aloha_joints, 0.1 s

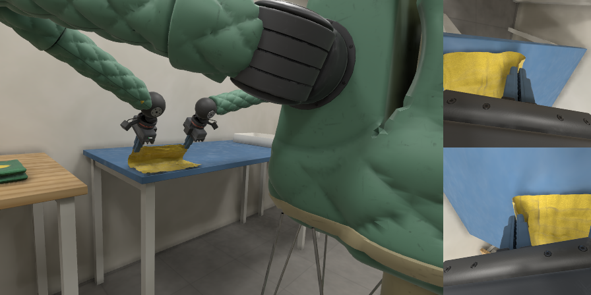R joints 99 40 -109 121 51 -72 2, 757 -93 884, 59 0 -80, -80 1 -59, 2. L joints 112 40 -125 122 -127 61 4, 762 142 887, 59 -1 -81, 81 -1 59, 2. Torso joints 581. Base. Camera -145 581 1040, 70 -70 -14, -70 -71 4
[1.959, 0.705, -2.183, 2.126, -2.219, 1.059, 0.078, 0.02, 1.732, 0.692, -1.909, 2.112, 0.883, -1.262, 0.034, 0.02, 0.581, 0.000, 0.000, 0.000]

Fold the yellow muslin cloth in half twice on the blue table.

[1.929, 0.719, -2.190, 2.183, -2.345, 1.098, 0.163, 0.05, 1.706, 0.700, -1.924, 2.165, 0.781, -1.290, 0.100, 0.01, 0.582, 0.000, 0.000, 0.000]
